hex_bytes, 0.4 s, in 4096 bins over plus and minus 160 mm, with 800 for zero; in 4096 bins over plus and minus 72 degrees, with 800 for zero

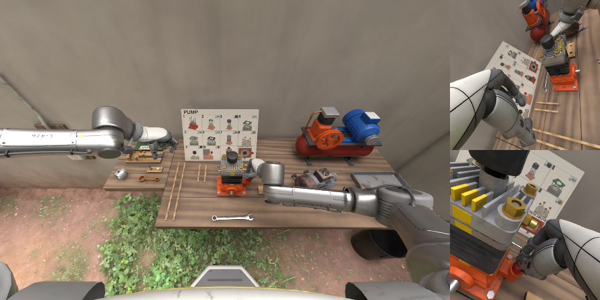R 121 680 428, -15 99 1, 0 -1 100, 0, tips 19 53 131, 25 59 137, 5 43 129, -11 44 62. L -233 503 418, 0 100 0, -79 0 -61, 13, tips 16 -30 122, 18 -72 123, 7 -47 80, -11 -43 71. Base. Head 0 49. Camera 781, 0 75 66, 100 0 0

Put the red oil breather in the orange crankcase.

82681A751800800800FFF7BA63589A84699E87181C95C85E7FF7FE82F7F77FA807800800800C887EE85A8007F87A6802800800800800800800800800800800800
